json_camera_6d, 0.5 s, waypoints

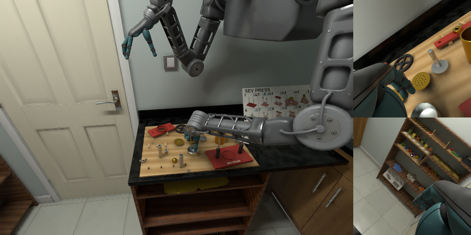R -150 -263 685, 2 86 52, -94 19 -28, 96, tips 15 -12 123, 21 106 124, 4 106 125, -13 107 122. L 81 133 812, 2 86 51, 19 50 -84, 69, tips 15 -4 124, 24 -89 125, 6 -89 125, -10 -41 66. Base. Camera 1465, -2 -86 -51
{"right": {"position": [-0.150, -0.263, 0.685], "rotation": [0.341, 0.479, -0.809, -0.940, 0.192, -0.283], "gripper": 0.096, "thumb": [0.015, -0.012, 0.123], "index": [0.021, 0.106, 0.124], "middle": [0.004, 0.106, 0.125], "ring": [-0.013, 0.107, 0.122]}, "left": {"position": [0.081, 0.133, 0.812], "rotation": [0.982, -0.117, 0.151, 0.189, 0.502, -0.844], "gripper": 0.069, "thumb": [0.015, -0.004, 0.124], "index": [0.024, -0.089, 0.125], "middle": [0.006, -0.089, 0.125], "ring": [-0.010, -0.041, 0.066]}, "base": [0.000, 0.000, 0.000]}

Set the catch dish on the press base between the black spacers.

{"right": {"position": [-0.150, -0.264, 0.684], "rotation": [0.342, 0.478, -0.809, -0.940, 0.193, -0.283], "gripper": 0.096, "thumb": [0.015, -0.012, 0.123], "index": [0.021, 0.106, 0.124], "middle": [0.004, 0.106, 0.125], "ring": [-0.013, 0.107, 0.122]}, "left": {"position": [0.082, 0.153, 0.823], "rotation": [0.981, -0.117, 0.152, 0.191, 0.501, -0.844], "gripper": 0.066, "thumb": [0.015, -0.008, 0.124], "index": [0.024, -0.086, 0.125], "middle": [0.006, -0.086, 0.125], "ring": [-0.010, -0.041, 0.065]}, "base": [0.000, 0.000, 0.000]}
